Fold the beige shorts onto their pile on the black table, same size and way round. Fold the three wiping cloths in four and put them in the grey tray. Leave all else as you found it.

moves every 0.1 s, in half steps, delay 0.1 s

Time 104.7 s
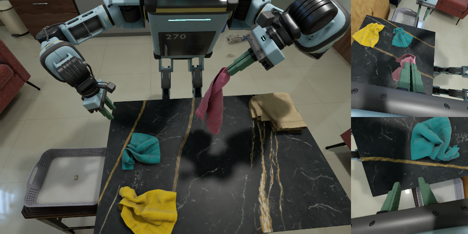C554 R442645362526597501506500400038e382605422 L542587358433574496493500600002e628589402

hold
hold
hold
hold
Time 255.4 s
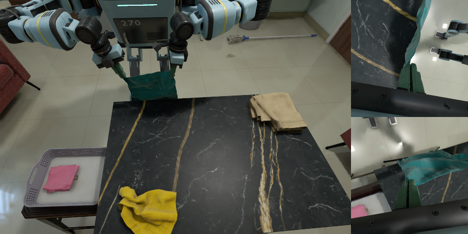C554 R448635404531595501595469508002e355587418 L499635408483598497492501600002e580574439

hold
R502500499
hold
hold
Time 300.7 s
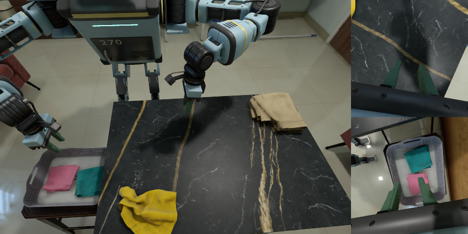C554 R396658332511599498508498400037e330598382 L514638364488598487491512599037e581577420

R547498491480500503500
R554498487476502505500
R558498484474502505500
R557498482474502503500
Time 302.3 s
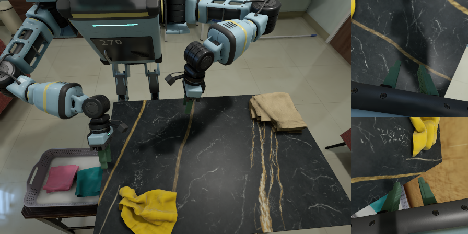C554 R445662313506575434506434425037e370608367 L514638364488598487491512599037e581577420

R557530465479500498500
R542526474483500499500
R524516483489500499500
R510508493494500500500
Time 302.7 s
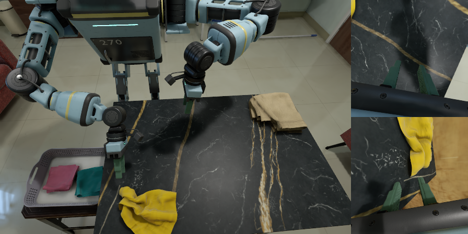C554 R456668307506565425506424435037e380613368 L514638364488598487491512599037e581577420

hold
hold
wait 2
R499500498
hold
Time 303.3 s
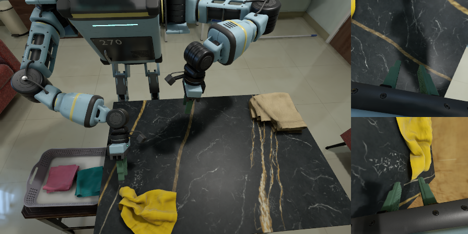C554 R456668306507564423506423436037e381613368 L514638364488598487491512599037e581577420

R499500498
hold
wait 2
R501502496
R500504492
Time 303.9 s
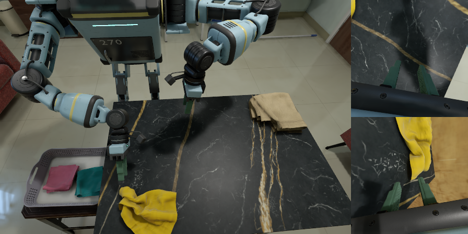C554 R456669306507564423506423436037e381613368 L514638364488598487491512599037e581577420

R501506489
R502506491502502499500
R502506491
R502504491
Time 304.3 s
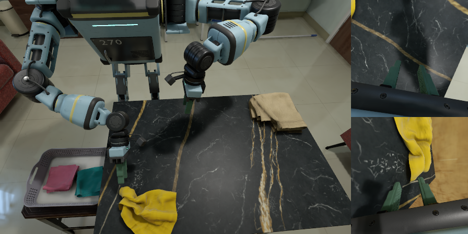C554 R457670303506564424505423436037e382613368 L514638364488598487491512599037e581577420

R499504490
R501504489
R501504489
R501504489
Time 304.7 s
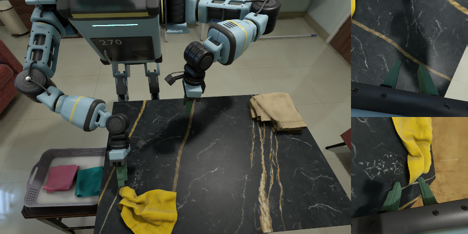C554 R457671301506564424505423436037e384614368 L514638364488598487491512599037e581577420

R501504489
R501504489
R501502489
R501502489
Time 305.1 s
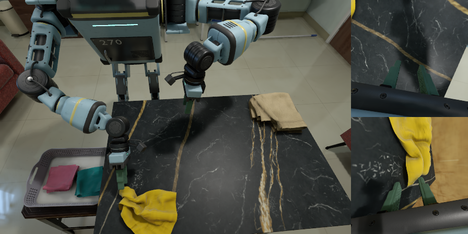C554 R457671299506564424505424436037e385614368 L514638364488598487491512599037e581577420

R501500487
R501500487
R501500487
R501500489
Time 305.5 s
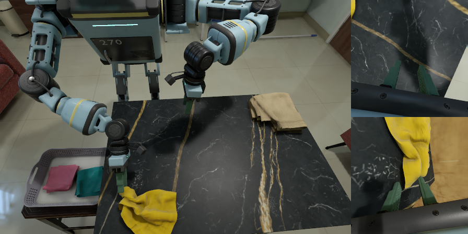C554 R457671296506564424505423436037e386614368 L514638364488598487491512599037e581577420

R501500489
R501500489
R501502489
R501502489
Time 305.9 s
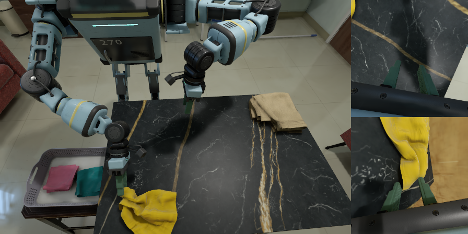C554 R457671294506564424505423436037e388614368 L514638364488598487491512599037e581577420

R500500492
R499500496
hold
hold
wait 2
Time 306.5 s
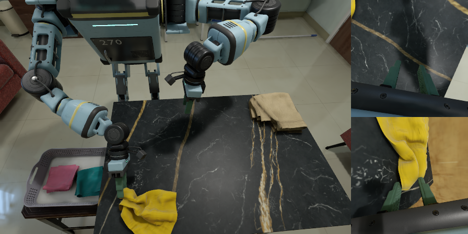C554 R457672293506564424505423436037e388614368 L514638364488598487491512599037e581577420

hold
R501500502
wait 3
R500502500
R502504499
R502506499
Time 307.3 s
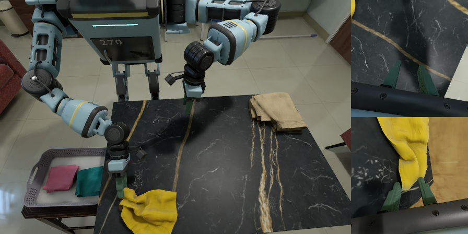C554 R457672293506564424505423436037e389614369 L514638364488598487491512599037e581577420

R502506499
R503506497
R503504495
R502504493
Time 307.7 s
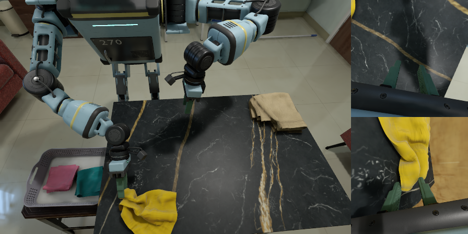C554 R458673293506564424505423436037e390614369 L514638364488598487491512599037e581577420

R501504489
R499502498
hold
hold
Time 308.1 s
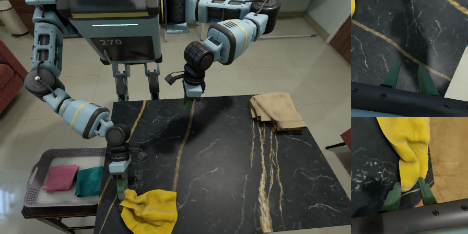C554 R458673292506564424505424436037e390614369 L514638364488598487491512599037e581577420

hold
R500502500
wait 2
R500504500
R499504498
R501504496
R500504494
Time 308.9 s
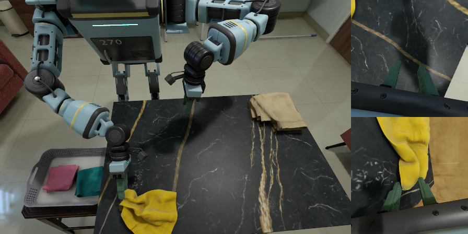C554 R458673292506564424505423436037e390615369 L514638364488598487491512599037e581577420

R502504491
R501504487
R501504487
hold
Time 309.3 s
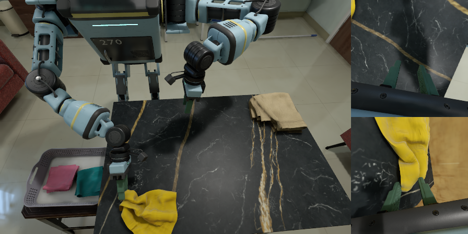C554 R458673291506565424505424436037e391614369 L514638364488598487491512599037e581577420

R500504492
hold
R500504494
hold
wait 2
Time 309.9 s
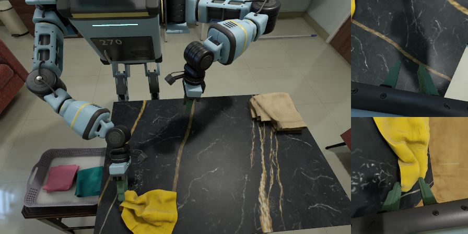C554 R458673290506565424505424435037e391614369 L514638364488598487491512599037e581577420

R501502496499500498504
R503502497
R505500496498498499506e504494499
R508500500e506492498
R509502502499498498503
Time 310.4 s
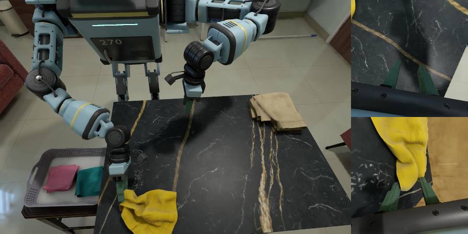C554 R458672290506564423505423436043e392613369 L514638364488598487491512599037e581577420

R511500501
R513500503499500498503
hold
R511500503
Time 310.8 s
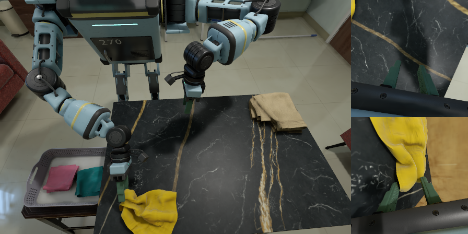C554 R459672290506564423505423437047e393613369 L514638364488598487491512599037e581577420

hold
hold
hold
R501500498
R502500493
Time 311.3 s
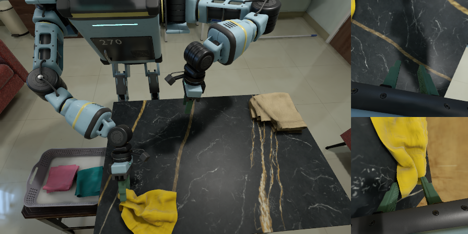C554 R460672290506564423505423437048e393613369 L514638364488598487491512599037e581577420

R501500489502500499500
R499498490
R497496488
R500494492
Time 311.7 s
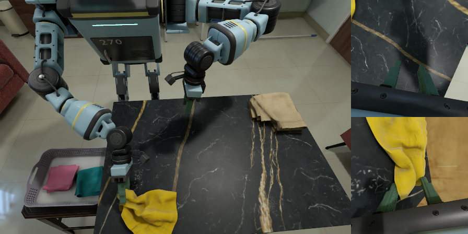C554 R460671288506564424505423436048e394613369 L514638364488598487491512599037e581577420

R500492494
R499488496
R499488498
R498488499
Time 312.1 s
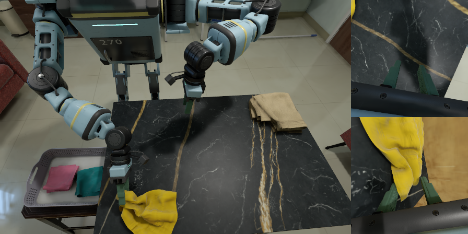C554 R460669287507564424505423436048e394611368 L514638364488598487491512599037e581577420

R498490499
R498490499
R499492498
R499492498
